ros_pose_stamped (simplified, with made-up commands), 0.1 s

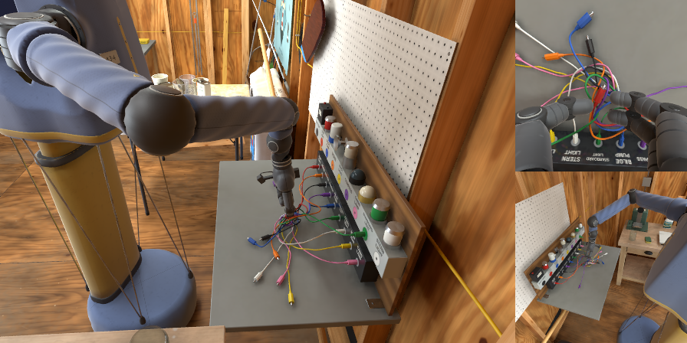R 754 -82 113, 15 7 -99, -34 94 1, 21, tips 0 -23 158, 15 21 160, -15 21 160. Base. Camera 874 -969 837, -21 81 -54, 97 26 1
pose: {position: {x: 0.7536, y: -0.0818, z: 0.1133}, orientation: {x: -0.173, y: 0.982, z: 0.019, w: 0.080}}
gripper: {position: 0.0213}
thumb: {thumb_x: 0.0000, thumb_y: -0.0229, thumb_z: 0.1585}
index: {index_x: 0.0152, index_y: 0.0212, index_z: 0.1601}
middle: {middle_x: -0.0152, middle_y: 0.0207, middle_z: 0.1603}
base: {forward: 0.0000, left: 0.0000, turn_left: 0.000}

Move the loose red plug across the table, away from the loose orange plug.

pose: {position: {x: 0.7541, y: -0.0816, z: 0.1089}, orientation: {x: -0.035, y: 0.995, z: 0.009, w: 0.095}}
gripper: {position: 0.0211}
thumb: {thumb_x: 0.0000, thumb_y: -0.0226, thumb_z: 0.1586}
index: {index_x: 0.0152, index_y: 0.0208, index_z: 0.1604}
middle: {middle_x: -0.0152, middle_y: 0.0211, middle_z: 0.1606}
